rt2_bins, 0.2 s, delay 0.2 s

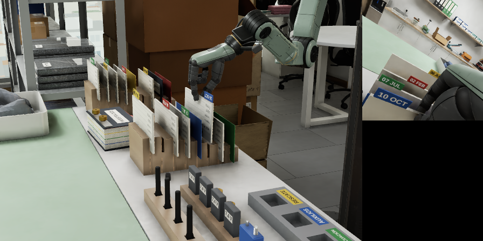R 464 515 191, 21 9 -97, 94 25 22, 0, tips 19 48 147, 23 64 149, 8 53 76, -14 51 68. Base. Camera 286 1945 583, 15 -94 -31, -99 -16 -1

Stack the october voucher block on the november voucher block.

0 137 111 157 128 128 128 255 128 128 128 128 128 128 128 128 128 128 128 128 128 128 128
